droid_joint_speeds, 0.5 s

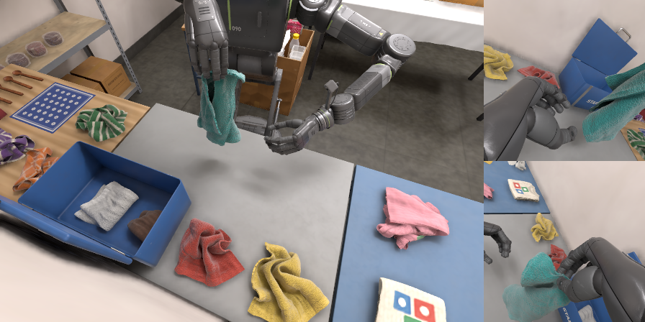R joints 131 11 -101 70 107 -67 30, 545 44 1197, 0 0 -100, 86 51 0, 1, tips 14 42 122, 21 58 126, 4 58 126, -13 52 122, -28 54 109. L joints 64 68 -71 102 140 -20 12, 521 182 986, -1 -95 -33, -100 1 0, 31, tips 15 -24 125, 21 -70 126, 4 -70 126, -13 -71 122, -28 -73 109. Torso joints 262. Base. Camera 969 207 1514, -53 -14 -84, -25 97 0

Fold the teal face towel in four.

[-0.17, 0.09, 0.19, -0.03, 0.11, 0.00, -0.57, 1.00, 0.000, 0.000, 0.000, 0.000, 0.000, 0.000, 0.000, 0.000, 0.000, 0.000, -0.002, 0.000, 0.000, 0.000, 0.000, 0.09, 0.03, -0.03, 0.00, -0.06, -0.04, 0.10, 0.67, 0.000, 0.000, 0.000, 0.000, 0.000, 0.000, 0.000, 0.000, 0.000, 0.000, 0.000, 0.000, 0.000, 0.000, 0.000, 0.000, 0.000, 0.000, 0.000]
